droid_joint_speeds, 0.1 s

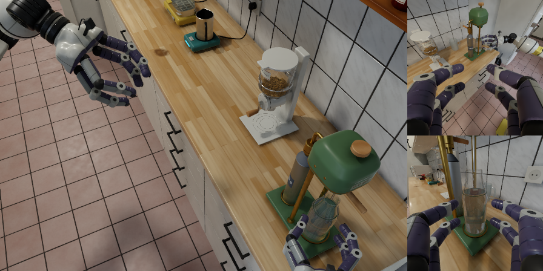R joints 70 28 -55 48 131 -45 17, 1116 -227 126, 56 82 -15, 82 -57 0, 88, tips 29 -57 235, 29 57 235, -29 57 235, -29 -57 235. L joints 106 61 -64 119 -86 68 -64, 682 252 434, 64 -53 -56, -63 -77 0, 60, tips 30 43 234, 29 -43 235, -29 -43 234, -29 43 234. Torso joints 548. Camera 649 -522 1116, 19 60 -78, 95 -32 -1

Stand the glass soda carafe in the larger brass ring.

[0.38, 0.53, -0.74, 0.68, -0.27, 0.34, 0.93, 0.56, 0.000, 0.000, 0.000, 0.000, 0.000, 0.000, 0.000, 0.000, 0.000, 0.000, 0.000, 0.000, 0.00, 0.00, 0.00, 0.00, -0.01, 0.00, 0.01, 0.70, 0.000, 0.000, 0.000, 0.000, 0.000, 0.000, 0.000, 0.000, 0.000, 0.000, 0.000, 0.000, 0.002]
